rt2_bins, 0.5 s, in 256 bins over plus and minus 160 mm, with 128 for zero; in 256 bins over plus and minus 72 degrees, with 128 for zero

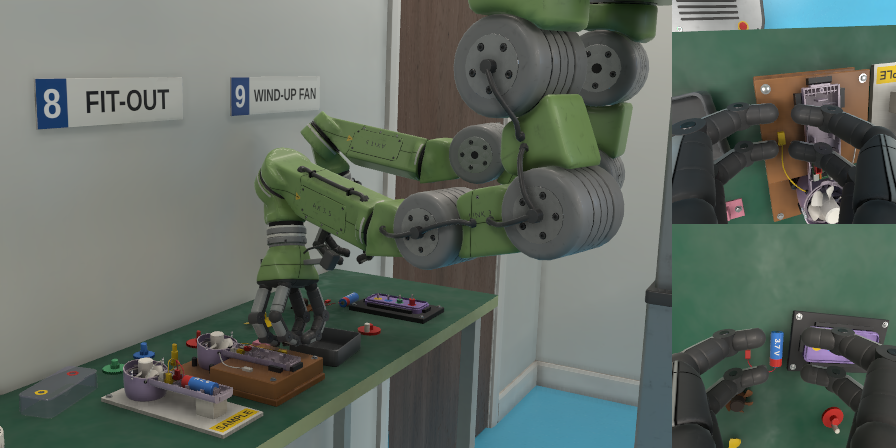R 544 -250 882, -12 -24 -96, -98 -12 16, 28, tips 18 -22 131, 18 22 131, -18 22 130, -18 -22 131. L 422 151 846, -21 24 -95, 13 97 21, 9, tips 18 13 131, 18 -13 131, -18 -12 131, -18 12 131. Base. Camera -231 1123 1255, 50 -84 -19, -86 -51 2

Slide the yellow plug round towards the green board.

0 128 128 128 128 128 128 199 128 128 128 128 128 128 128 128 128 128 128 128 128 127 121 128 128 128 237 128 128 128 128 128 128 128 128 128 128 128 128 128 128 128
